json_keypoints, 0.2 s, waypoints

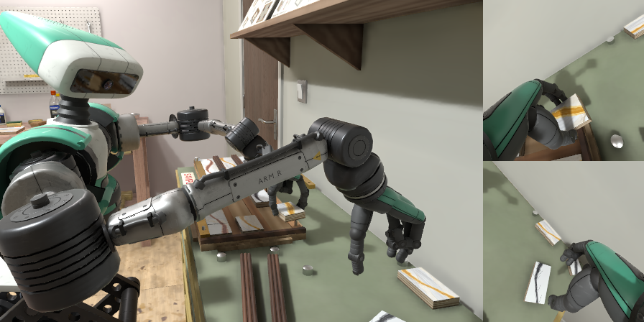R 551 -417 171, 0 1 -100, 96 28 0, 65, tips 15 7 124, 24 87 125, 6 87 125, -10 41 66, -21 39 60. L 540 -35 108, 3 0 -100, -99 -15 -3, 51, tips 15 -15 125, 23 -81 126, 6 -80 125, -10 -40 59, -21 -40 53. Base. Camera 242 -888 463, 20 95 -25, 98 -22 -2
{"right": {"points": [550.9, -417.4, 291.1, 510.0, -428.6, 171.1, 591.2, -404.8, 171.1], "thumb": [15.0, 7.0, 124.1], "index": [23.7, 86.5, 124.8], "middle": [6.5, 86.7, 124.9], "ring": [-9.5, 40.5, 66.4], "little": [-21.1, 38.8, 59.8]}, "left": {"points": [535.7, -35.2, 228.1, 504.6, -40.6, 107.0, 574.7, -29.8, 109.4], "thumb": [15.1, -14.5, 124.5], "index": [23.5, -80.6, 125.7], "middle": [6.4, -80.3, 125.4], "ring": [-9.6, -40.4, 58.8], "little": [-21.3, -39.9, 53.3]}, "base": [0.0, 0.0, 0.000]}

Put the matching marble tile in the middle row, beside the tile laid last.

{"right": {"points": [550.6, -417.5, 291.3, 509.6, -428.8, 171.3, 591.2, -404.9, 171.3], "thumb": [15.1, 6.7, 124.1], "index": [23.6, 86.7, 124.8], "middle": [6.4, 86.9, 124.9], "ring": [-9.6, 40.6, 66.4], "little": [-21.3, 39.3, 59.3]}, "left": {"points": [506.6, 16.3, 227.7, 483.1, 14.4, 106.8, 538.9, 19.5, 108.9], "thumb": [15.1, -22.7, 123.5], "index": [23.0, -77.2, 125.4], "middle": [6.3, -74.5, 124.4], "ring": [-9.7, -41.3, 57.2], "little": [-21.1, -40.7, 52.5]}}
